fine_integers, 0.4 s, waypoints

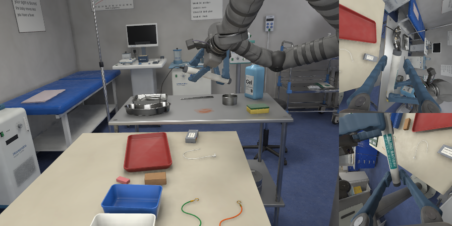R 497 99 279, -39 65 -65, 68 -27 -68, 24. L 569 196 322, 74 -37 -56, 27 -60 75, 52. Camera 76 1056 492, 55 -77 -32, -82 -57 -5
49721,9876,27877,-19967,-10917,429,2361,56947,19615,32176,21732,7629,8463,5196

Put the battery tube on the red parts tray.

49727,9860,27922,-19944,-10925,391,0,56876,19556,32182,21728,7629,8455,1196
